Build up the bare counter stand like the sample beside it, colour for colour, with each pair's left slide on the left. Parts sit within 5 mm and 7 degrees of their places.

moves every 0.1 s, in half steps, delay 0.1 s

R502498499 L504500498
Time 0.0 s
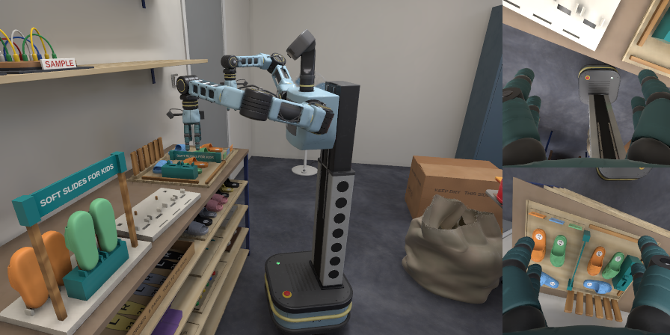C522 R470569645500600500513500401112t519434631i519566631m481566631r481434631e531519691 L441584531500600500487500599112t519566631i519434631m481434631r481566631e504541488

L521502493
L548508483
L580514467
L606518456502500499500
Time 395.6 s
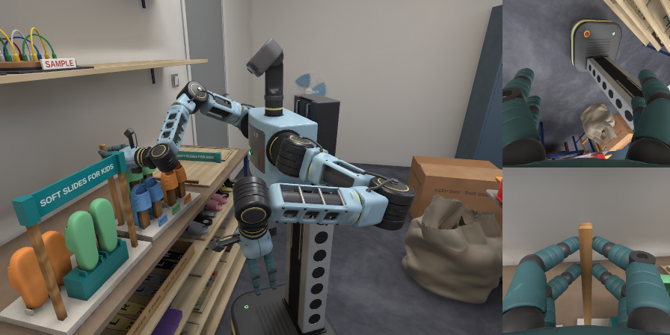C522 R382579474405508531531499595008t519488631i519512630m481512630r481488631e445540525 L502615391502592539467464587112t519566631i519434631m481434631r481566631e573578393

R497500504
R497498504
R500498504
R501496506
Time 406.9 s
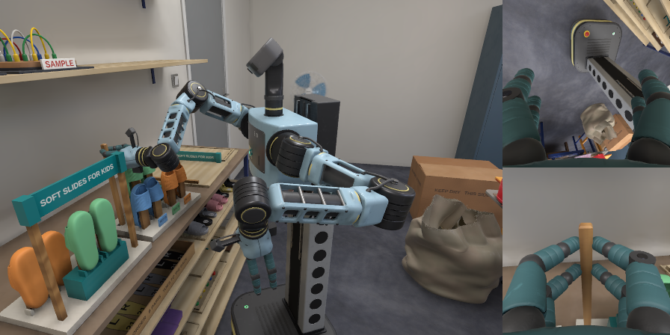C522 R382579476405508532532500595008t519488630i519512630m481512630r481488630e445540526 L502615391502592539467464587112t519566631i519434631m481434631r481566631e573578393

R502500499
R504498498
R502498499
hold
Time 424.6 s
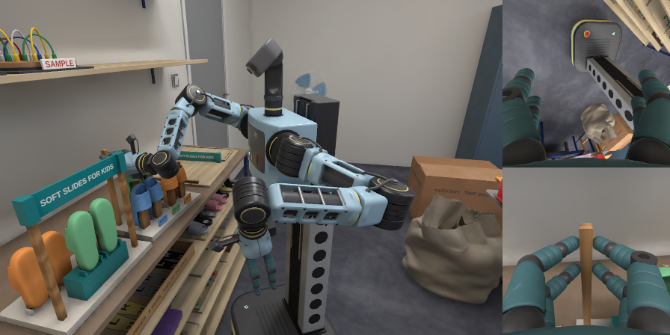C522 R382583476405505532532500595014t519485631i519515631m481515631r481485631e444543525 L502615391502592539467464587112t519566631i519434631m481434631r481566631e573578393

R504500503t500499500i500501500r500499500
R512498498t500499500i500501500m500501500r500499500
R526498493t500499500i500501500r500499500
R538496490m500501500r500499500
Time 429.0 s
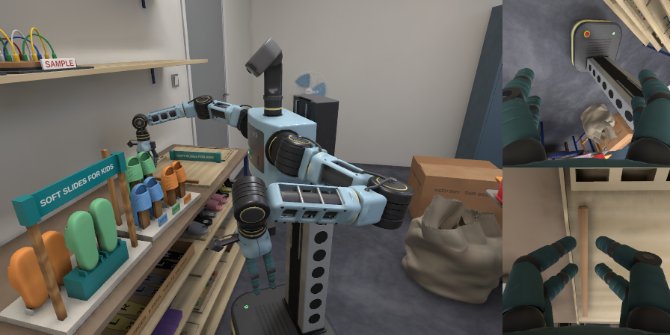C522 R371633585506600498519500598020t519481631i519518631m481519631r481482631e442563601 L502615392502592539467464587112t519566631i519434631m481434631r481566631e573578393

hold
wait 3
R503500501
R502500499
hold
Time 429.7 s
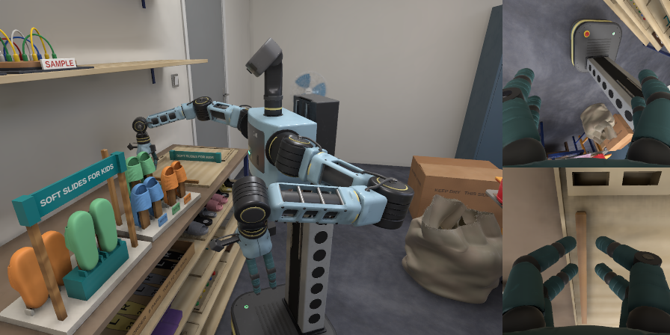C522 R371634585505600499519500598020t519481631i519518631m481519631r481482631e442564601 L502615392502592539467464587112t519566631i519434631m481434631r481566631e573578393

hold
R502500499
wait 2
R498514501
R496528502
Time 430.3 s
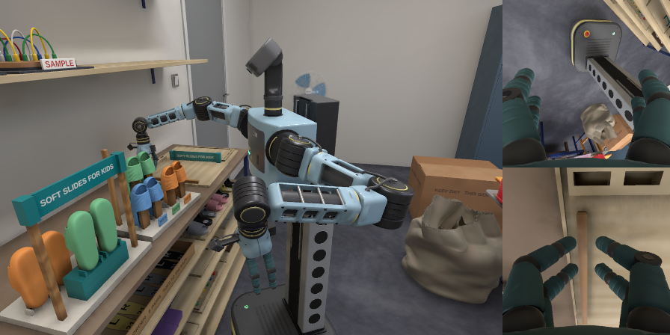C522 R371635585505600499519500598020t519481631i519518631m481519631r481482631e441564601 L502615392502592539467464587112t519566631i519434631m481434631r481566631e573578393

R496536502
R498534501
R500522500
R503510501
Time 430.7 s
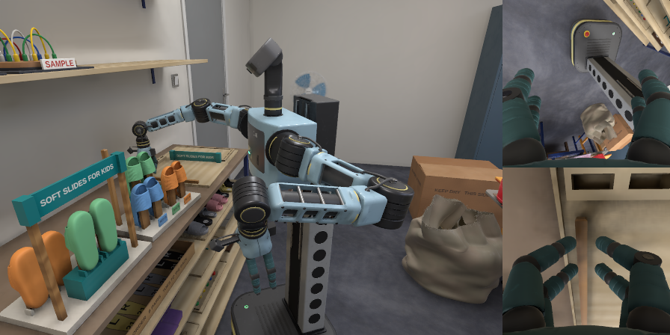C522 R370640585506600499519500598020t519481631i519518631m481519631r481482631e440566599 L502615392502592539467464587112t519566631i519434631m481434631r481566631e573578393

R504504503
R503502505
R502502508
R503502510
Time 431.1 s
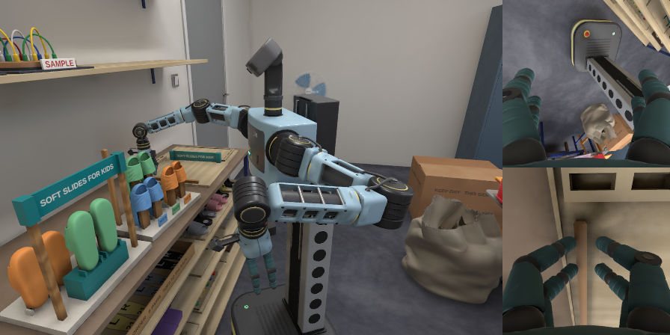C522 R370641585505600499519500598020t519481631i519518631m481519631r481482631e440567599 L502615392502592539467464587112t519566631i519434631m481434631r481566631e573578393

R504504507
R504508507
R502512504
R502514504t500504500i500496500m500495500r500505500
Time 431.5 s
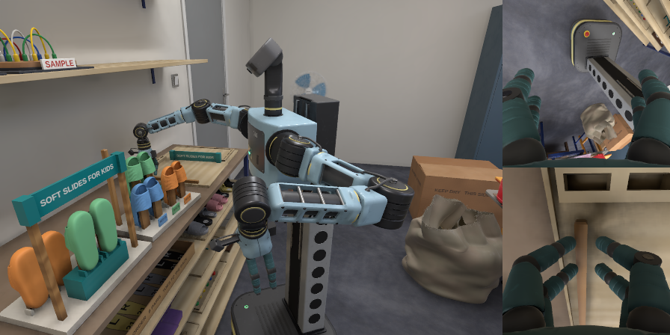C522 R371642587505600499519500598021t519481631i519518631m481519631r481482631e440567600 L502615392502592539467464587112t519566631i519434631m481434631r481566631e573578393

hold
R503504501t500504500i500496500
Rt500504500i500496500m500495500r500505500
Rt500504500i500501500m500495500r500500499
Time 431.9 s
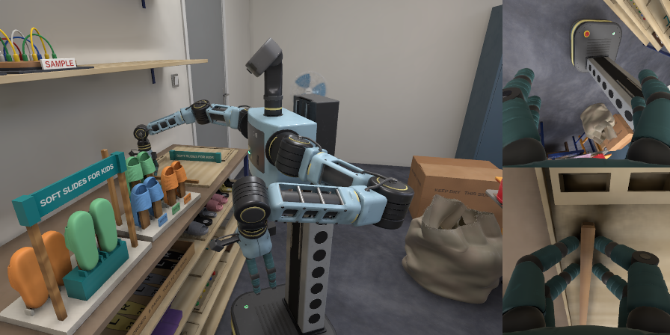C522 R370644587505600499519500598014t519485631i519515631m481514631r481485631e440568599 L502615392502592539467464587112t519566631i519434631m481434631r481566631e573578393

Rt500504500i500501500m500498500r500499500
Rt500503498i500493497m500494497r500508497
Rt500507496i500485494m500487494r500516494
R503498501t500511494i500479491m500481490r500521490
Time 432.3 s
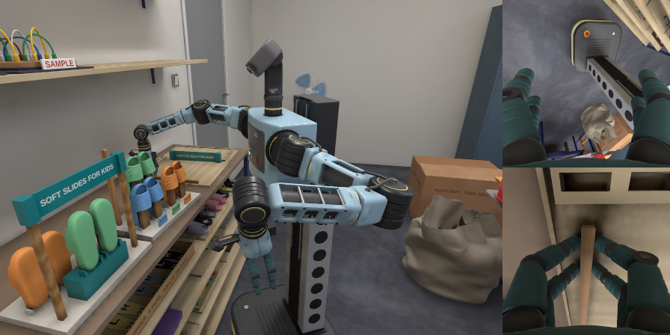C522 R370644587505600499519500598010t519488630i519514630m481512631r481486631e440568599 L502615392502592539467464587112t519566631i519434631m481434631r481566631e573578393

R503482501i500481492r500520491
R503464501i500483492
R502444499t500510496i500483493
R503428501
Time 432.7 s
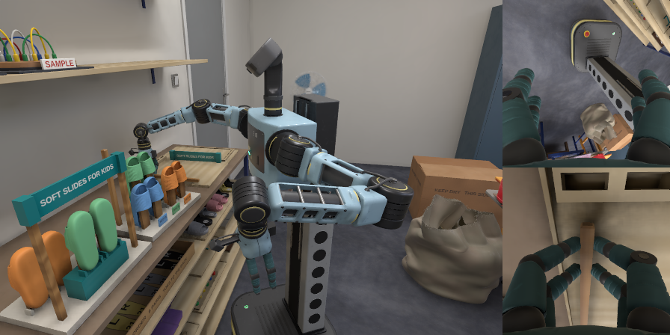C522 R371639587505600499519500598008t519489630i519513630m481512630r481487631e441566600 L502615392502592539467464587112t519566631i519434631m481434631r481566631e573578393

R511410499497498499500
R520394496492494502500e526466527
R535380490482484505500e544464542
R547372486474476510500
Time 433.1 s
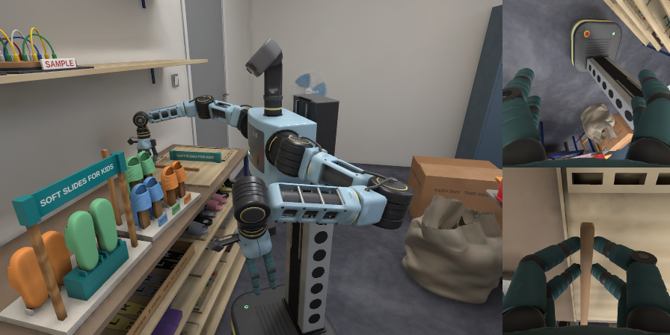C522 R372626586504600497517503598008t519488630i519513630m481512630r481487631e444563603 L502615392502592539467464587112t519566631i519434631m481434631r481566631e573578393

R557370480465466515500
R563372477457458521500
R562380473454452528500
R562390471449450532500
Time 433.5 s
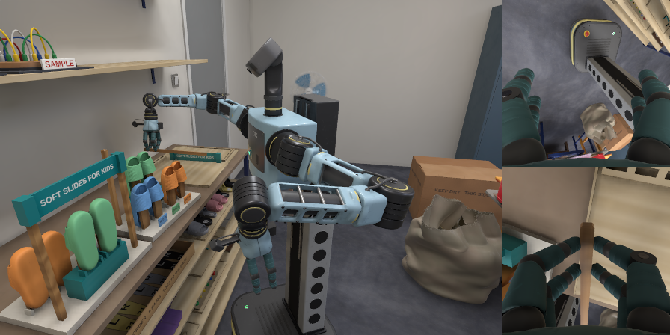C522 R381604582497597477497523597008t519488630i519513630m481512630r481487631e454560613 L502615392502592539467464587112t519566631i519434631m481434631r481566631e573578393

R558404468450450537500
R555414467450452541500
R552424467453454547500
R551432465453456551500
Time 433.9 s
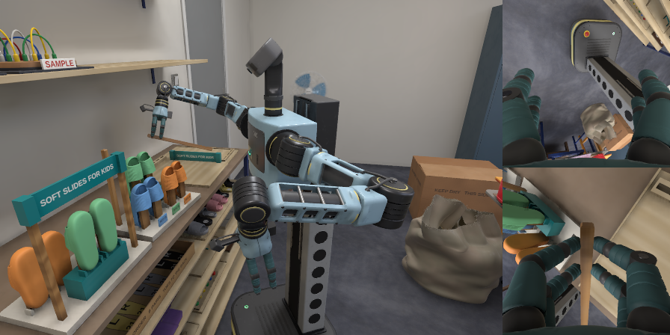C522 R390588577487585449463544582008t519488630i519513630m481512630r481487631e466565621 L502615392502592539467464587112t519566631i519434631m481434631r481566631e573578393

R549438464455458555500
R548442462454462557500
R545448462455466559500e557558512
R544452460457470563500
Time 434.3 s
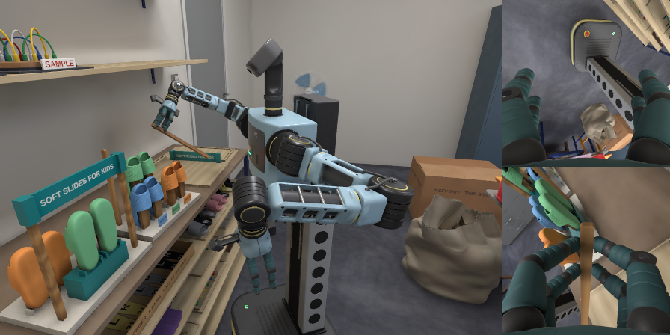C522 R398577569477560423429544556008t519488630i519513630m481512630r481487631e479575626 L502615392502592539467464587112t519566631i519434631m481434631r481566631e573578393

R542456456459474566500
R543462454460478568500
R543464449461482570500
R543468442462486569500e547576486
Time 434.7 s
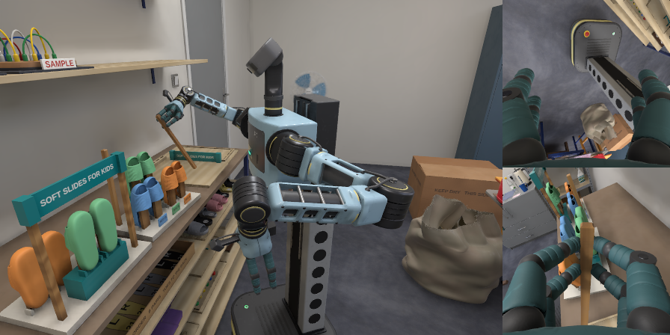C522 R404570562472535411412527538008t519488630i519513630m481512630r481487631e486583626 L502615392502592539467464587112t519566631i519434631m481434631r481566631e573578393

R540474423466492559500
R530486408473496547500
R492514420483498528500
R457542446
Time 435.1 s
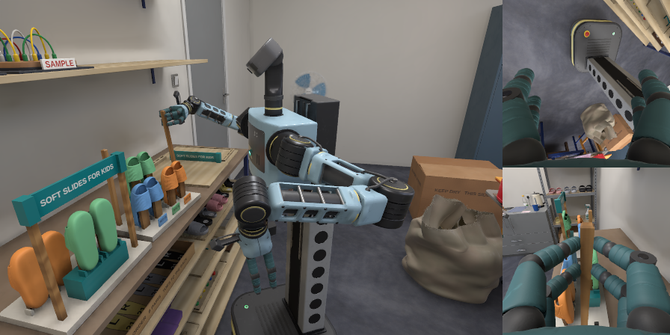C522 R409566548469507405405501531008t519488630i519513630m481512630r481487631e492594624 L502615392502592539467464587112t519566631i519434631m481434631r481566631e573578393

R449564473
R466570491
R486552499
R498528501
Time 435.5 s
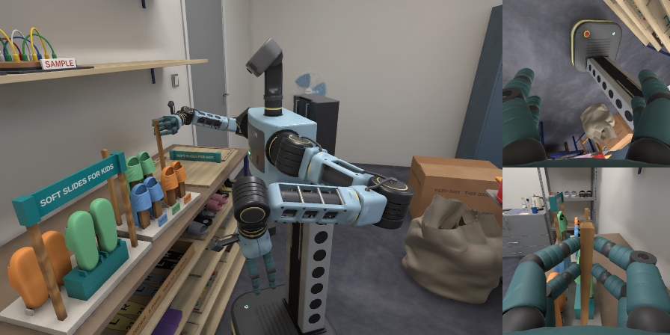C522 R403576544469505405405500531008t519488630i519513630m481512630r481487631e489593624 L502615392502592539467464587112t519566631i519434631m481434631r481566631e573578393

hold
hold
R501500502
hold
R503498501501502502500
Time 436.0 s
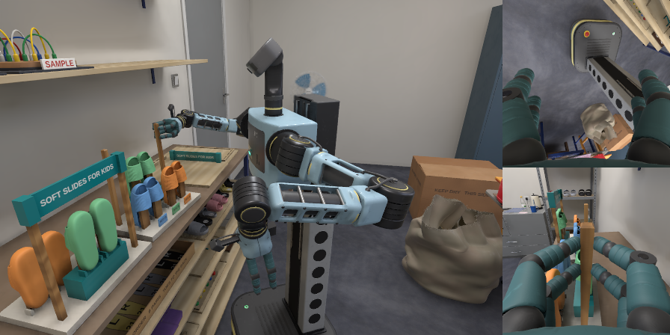C522 R403578544469505405405500531008t519488630i519513630m481512630r481487631e489594624 L502615392502592539467464587112t519566631i519434631m481434631r481566631e573578393

R502498499503506505500e505510497
R502500499504508507500
R500506500
R500510500502502504500
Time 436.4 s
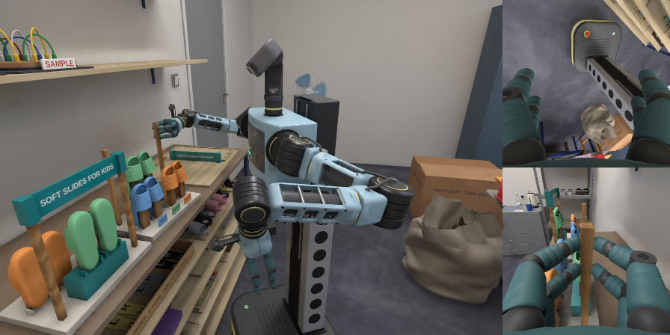C522 R403578544466506406406497534008t519488630i519513630m481512630r481487631e490595623 L502615392502592539467464587112t519566631i519434631m481434631r481566631e573578393

R501514502
R503514501
R503516501
R503516501
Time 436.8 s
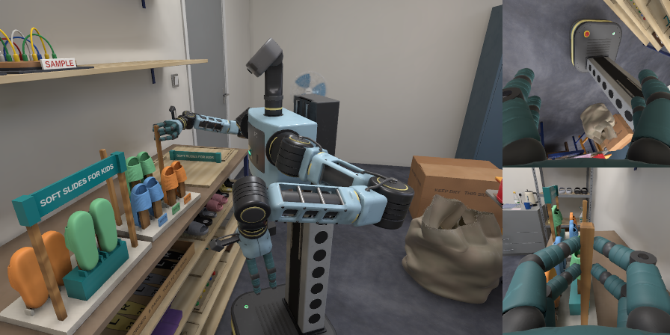C522 R403580544465506406406496534008t519488630i519513630m481512630r481487631e491596623 L502615392502592539467464587112t519566631i519434631m481434631r481566631e573578393

R501514502
R501514502
R500514500
R502514499
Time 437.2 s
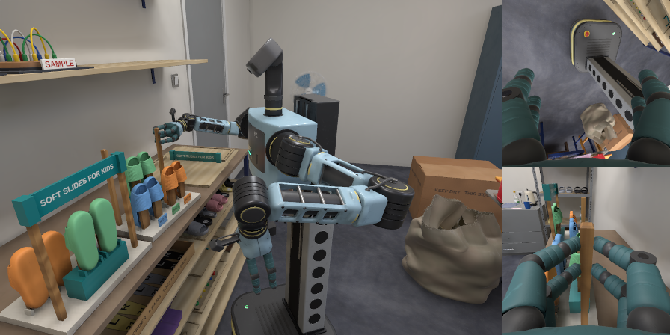C522 R403583544465506406406496534008t519488630i519513630m481512630r481487631e491597623 L502615392502592539467464587112t519566631i519434631m481434631r481566631e573578393

hold
hold
hold
hold
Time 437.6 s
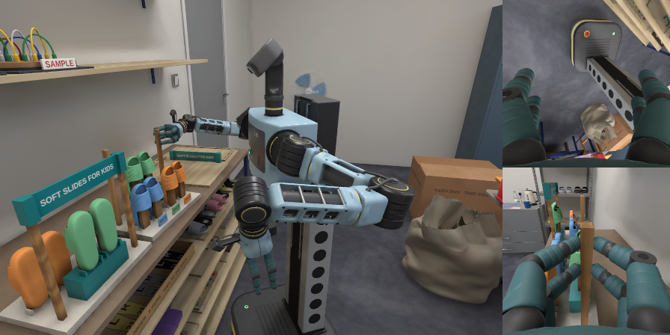C522 R403584544465506406406496534008t519488630i519513630m481512630r481487631e491597623 L503615392502592539467464587112t519566631i519434631m481434631r481566631e573578393

hold
Rt500509497i500483492
hold
hold
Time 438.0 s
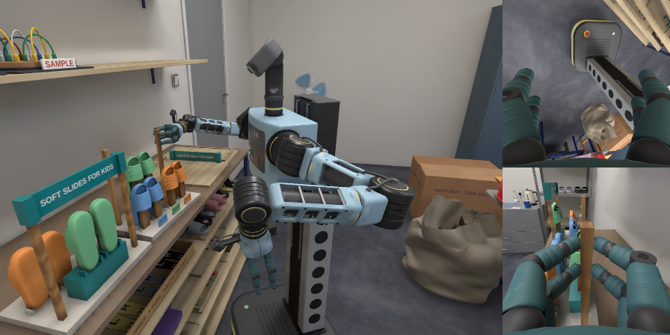C522 R403584544465506406406496534008t519488630i519513630m481512630r481487631e491597623 L503615392502592539467464587112t519566631i519434631m481434631r481566631e573578393

hold
R499502503
R499498503t500507497i500487495m500486494r500515494
Rt500502499i500495498m500495498r500505498
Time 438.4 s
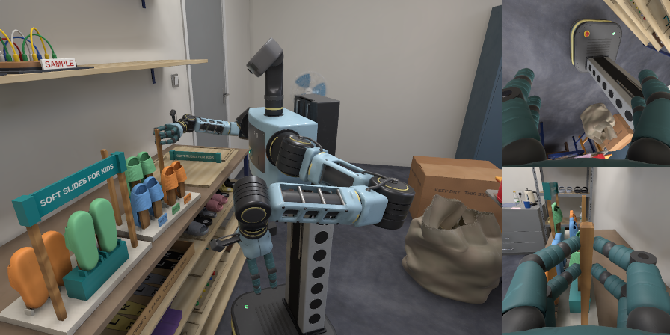C522 R403584544465506406406496534008t519488630i519513630m481512630r481487631e491597623 L503615392502592539467464587112t519566631i519434631m481434631r481566631e573578393

R500498500500502500500t500499500i500501500m500501500r500499500
Rt500499500i500502500m500502500r500499500
Ri500501500m500501500
R501498502500500500500t500498500i500502500m500502500r500498500
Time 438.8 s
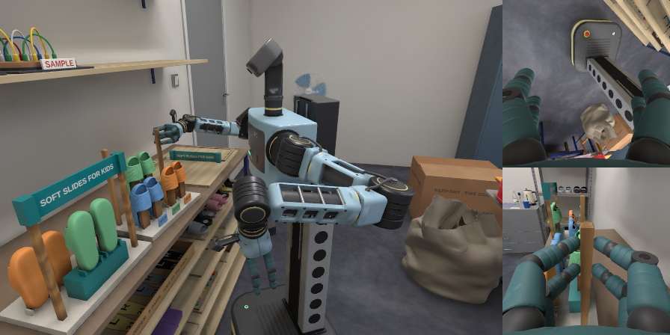C522 R403583544465506407406496535012t519487630i519515631m481514631r481485631e491597623 L502615392502592539467464587112t519566631i519434631m481434631r481566631e573578393

hold
hold
R502500504t500498500m500502500
R507500512r500499500
R511498524
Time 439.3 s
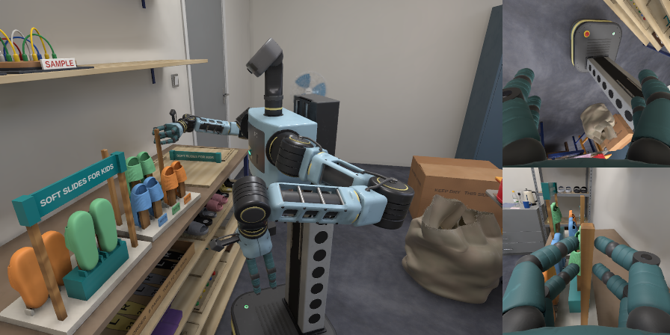C522 R402583544465506407406496535016t519484630i519517631m481516631r481484631e492597623 L502615392502592539467464587112t519566631i519434631m481434631r481566631e573578393

R515498535m500501500
R517496543t500499501i500501500
R521496550
R521496550
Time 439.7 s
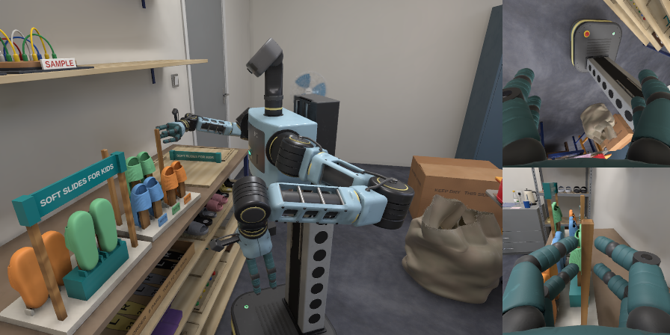C522 R405583550465506407406496535018t519483631i519517631m481517631r481483631e496599622 L502615392502592539467464587112t519566631i519434631m481434631r481566631e573578393

R516498537
R509500520
hold
hold
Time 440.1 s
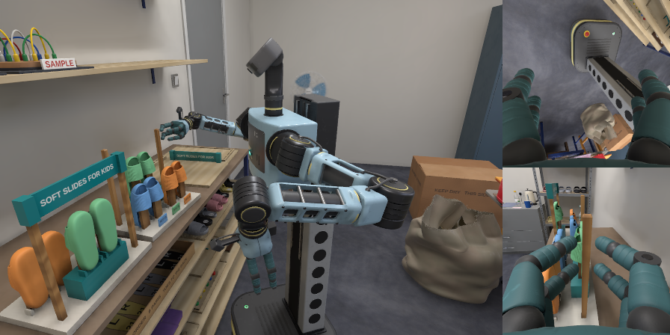C522 R407583556465506407406496535019t519482631i519518631m481517631r481483631e499600622 L502615392502592539467464587112t519566631i519434631m481434631r481566631e573578393

hold
hold
hold
hold
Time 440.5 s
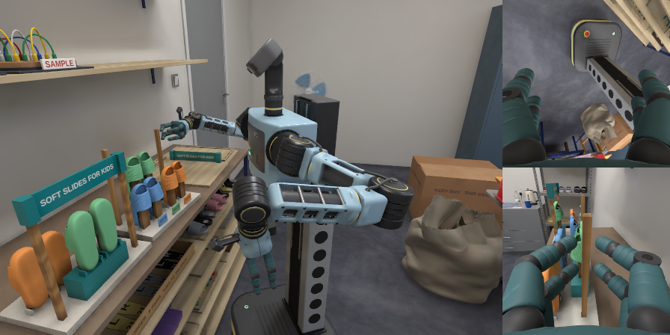C522 R407583556465506407406496535019t519482631i519518631m481517631r481483631e498600622 L502615392502592539467464587112t519566631i519434631m481434631r481566631e573578393

hold
hold
hold
R503498505502502499500m500501500r500499500
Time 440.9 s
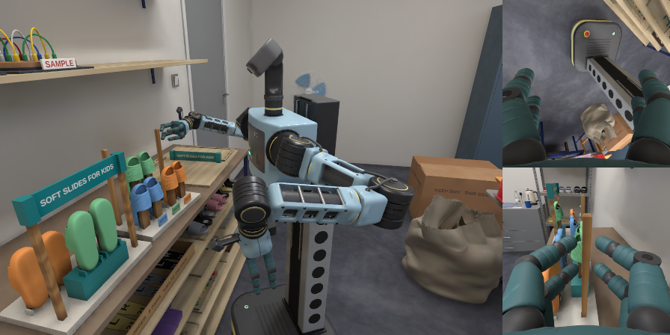C522 R407583556465506407406496535019t519482631i519518631m481517631r481483631e498600622 L502615392502592539467464587112t519566631i519434631m481434631r481566631e573578393

R509500529503508494500
R517502559508518486500e541502496
R521506589512526480500e558498493
R521510605516532475500e561492494
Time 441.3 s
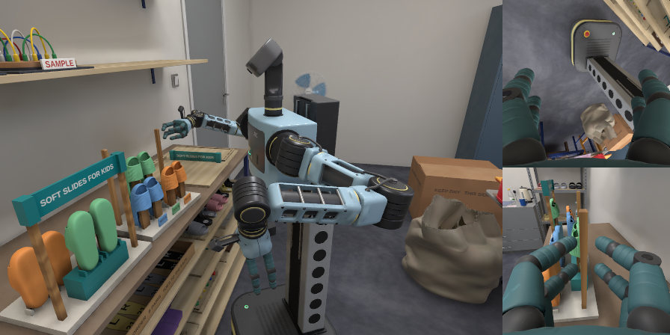C522 R408583562460510409408499540019t519482631i519518631m481518631r481482631e501600622 L502615392502592539467464587112t519566631i519434631m481434631r481566631e573578393

R519514613518536474500
R517518614518538474500
R514522613516540475500
R513524611516540475500
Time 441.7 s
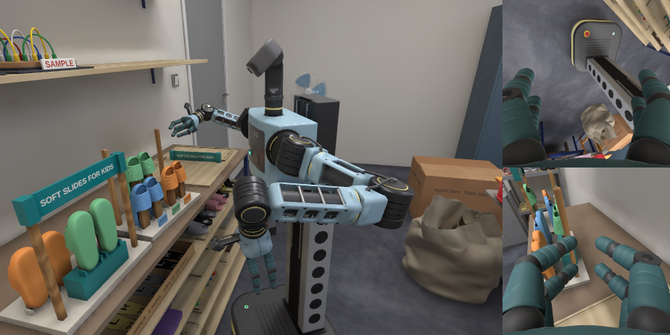C522 R411586583443527422421508561019t519482631i519518631m481518631r481482631e514597620 L502615392502592539467464587112t519566631i519434631m481434631r481566631e573578393

R513526611514542476500e545478494
R511526611514542476500e540478494
R510528609514544479500
R509530607514544479500
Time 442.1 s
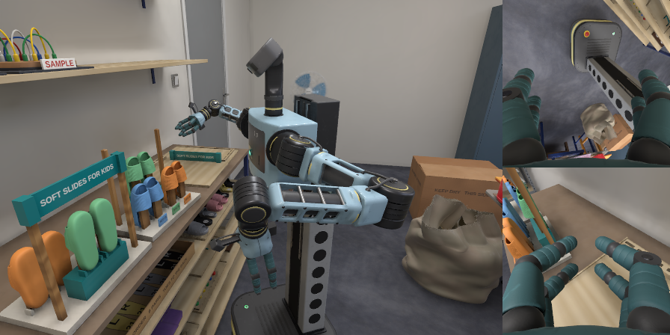C522 R412591601431541440439512578019t519482631i519518631m481518631r481482631e521593619 L502615392502592539467464587112t519566631i519434631m481434631r481566631e573578393

R508532605513544482500
R508534605513544482500
R508536603513546482500e523476496
R507540601512546484500e523474496
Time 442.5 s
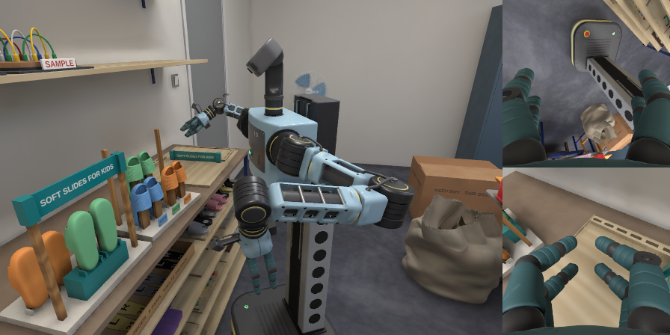C522 R413597619424552461461511592019t519482631i519518631m481518631r481482631e526588619 L503615392502592539467464587112t519566631i519434631m481434631r481566631e573577393

R506544597513546486500e519478497
R505548596511546487500
R504552591511548487500
R505560588512548489500
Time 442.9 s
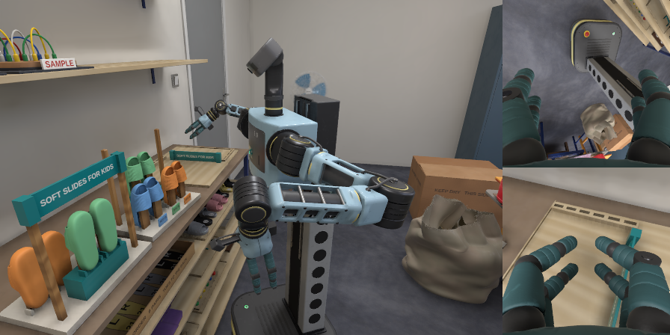C522 R414605636421560485487508599019t519483631i519518631m481518631r481482631e528585619 L503615392502592539467464587112t519566631i519434631m481434631r481566631e573578393

R504572578513548491500e507478501
R503584567512546493500
R502588545509536495500
R502582524505522497500
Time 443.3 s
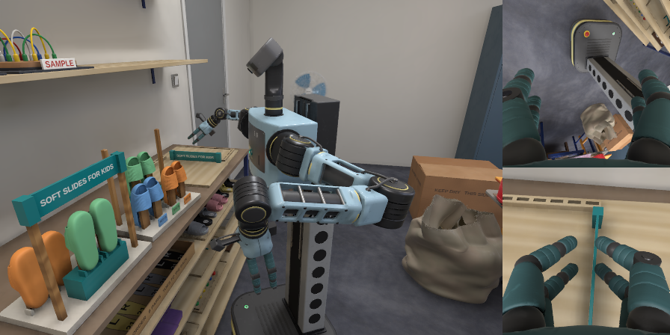C522 R414618648424564509513501599019t519483631i519518631m481518631r481482631e529581619 L503615392502592539467464587112t519566631i519434631m481434631r481566631e573578393

R502558508
R501530502502504499500
hold
hold
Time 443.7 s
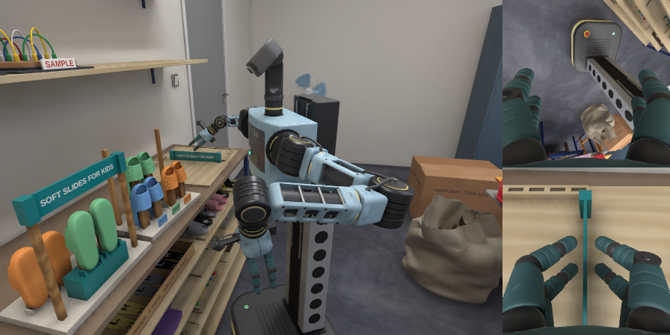C522 R415625650425564513518500598019t519483631i519518631m481518631r481482631e529581619 L502615392502592539467464587112t519566631i519434631m481434631r481566631e573578393

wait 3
R499500498
R497500499
hold
hold
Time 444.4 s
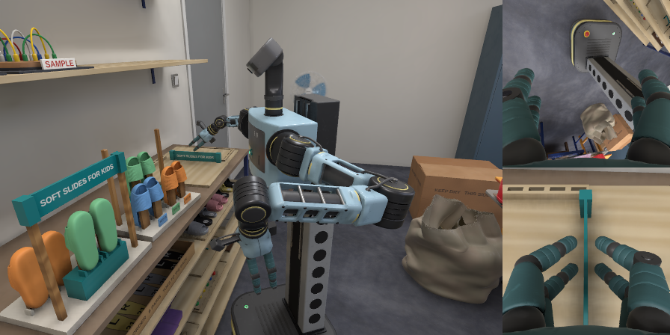C522 R414625649425564514518500598019t519483631i519518631m481518631r481482631e528581619 L503615392502592539467464587112t519566631i519434631m481434631r481566631e573578393

R500500500
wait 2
R501514497e501490502
R501530497e494484506
R501546497e493472508
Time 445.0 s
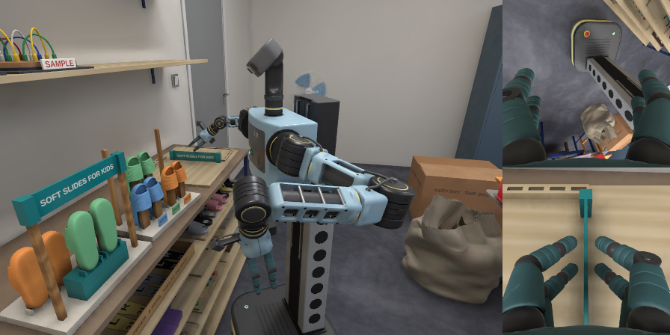C522 R414627649425564514518500598019t519483631i519518631m481518631r481482631e528580620 L503615392502592539467464587112t519566631i519434631m481434631r481566631e573578393

R502552499e485474510
R502550499e489480508
R502544499
R500536500
